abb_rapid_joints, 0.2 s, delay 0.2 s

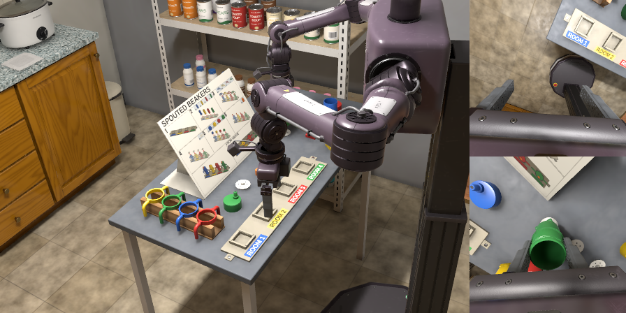R joints 48 69 -62 90 -78 -14 77, 436 -414 131, 0 0 -100, 48 -88 0, 50. L joints 143 75 -141 133 -83 9 142, 341 311 299, 0 0 -100, 0 -100 0, 110. Torso joints 892. Base. Camera 129 1355 1183, 23 -78 -58, -97 -22 -8
T_ROB_R: MoveAbsJ [47.5,69.2,-61.5,89.6,-77.7,-14.1,76.8], vmax, fine, tool0;
T_ROB_R: g_MoveTo 50.5;
T_ROB_L: MoveAbsJ [143.2,75.3,-141.1,132.7,-82.8,9.4,142.4], vmax, fine, tool0;
T_ROB_L: g_MoveTo 110.0;
Set_torso [892.4];
Set_base [0.0,0.0,0.0];

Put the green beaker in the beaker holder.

T_ROB_R: MoveAbsJ [49.4,68.5,-68.6,109.5,-78.2,-18.7,89.4], vmax, fine, tool0;
T_ROB_R: g_MoveTo 46.0;
T_ROB_L: MoveAbsJ [143.2,75.3,-141.1,132.7,-82.8,9.3,142.4], vmax, fine, tool0;
Set_base [0.0,0.1,0.0];
